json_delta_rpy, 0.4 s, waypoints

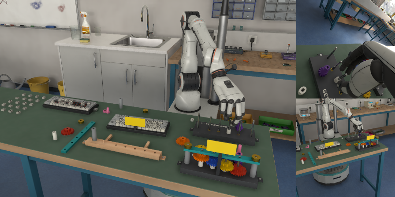R 472 265 942, 4 2 -100, 75 66 4, 28, tips 22 40 176, 34 89 178, 9 90 178, -14 57 93, -30 56 84. Base. Camera 1560 249 1513, -86 -30 -41, -32 95 0

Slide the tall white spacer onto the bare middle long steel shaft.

{"arm": {"position": {"x": -63.6, "y": 7.7, "z": 15.1}, "rotation": {"roll": 0.0, "pitch": 0.2, "yaw": 13.0}, "grip": 0.19, "thumb": {"thumb_x": -0.1, "thumb_y": 2.1, "thumb_z": 0.0}, "index": {"index_x": 0.0, "index_y": -0.6, "index_z": 0.0}, "middle": {"middle_x": 0.0, "middle_y": -0.4, "middle_z": 0.0}, "ring": {"ring_x": -0.1, "ring_y": 0.0, "ring_z": 1.3}, "little": {"little_x": 0.0, "little_y": 0.0, "little_z": 1.0}}, "base": {"forward": -0.1, "left": -0.2, "turn_left": 0.0}}
